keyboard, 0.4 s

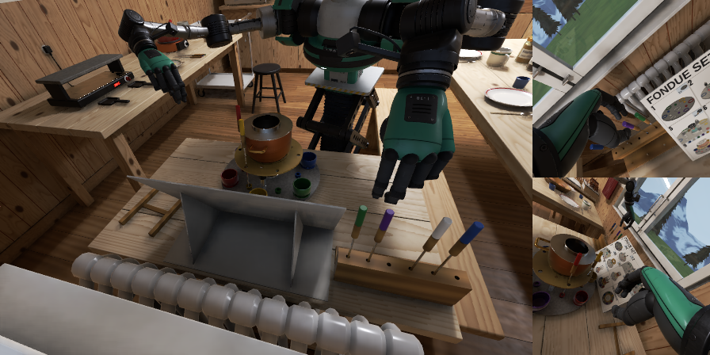R -269 267 653, 16 97 -19, 61 -25 -75, 22, tips 15 28 124, 23 65 126, 6 65 125, -10 41 66, -22 39 59. L 161 265 266, 0 100 3, 31 -2 95, 23, tips 15 -28 125, 24 -65 126, 6 -66 125, -10 -40 66, -21 -39 59. Base. Camera 1261, -5 67 74, 100 7 0

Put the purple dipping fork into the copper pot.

R> x1 L> d13 f10 s15 q2 x1
